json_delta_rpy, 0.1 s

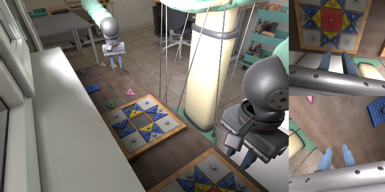R 442 -84 82, 0 1 -100, 97 -23 0, 28. L 361 629 132, 0 -1 -100, 0 -100 1, 28. Base. Camera 636 751 502, -30 -74 -60, -90 42 -7

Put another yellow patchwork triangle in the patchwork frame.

{"right": {"position": {"x": -2.6, "y": -27.7, "z": -3.8}, "rotation": {"roll": -0.2, "pitch": 0.0, "yaw": -7.8}}}
